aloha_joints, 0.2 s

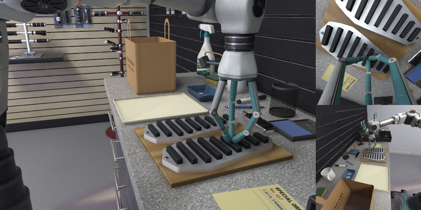R joints 120 40 -119 82 110 -80 24, 682 -305 46, 1 0 -100, 98 20 1, 2, tips 0 -8 200, 6 3 199, -6 3 199. Torso joints 289. Base. Camera 433 -833 323, 13 94 -33, 99 -14 -1
[2.089, 0.697, -2.083, 1.426, 1.923, -1.402, 0.413, 0.01, 0.000, -0.008, 0.200, 0.006, 0.003, 0.199, -0.006, 0.003, 0.199, 0.289, 0.000, 0.000, 0.000]

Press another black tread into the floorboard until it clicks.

[2.079, 0.689, -2.097, 1.414, 1.933, -1.392, 0.403, 0.08, 0.000, -0.008, 0.202, 0.012, 0.010, 0.203, -0.013, 0.010, 0.204, 0.288, 0.000, 0.000, 0.000]
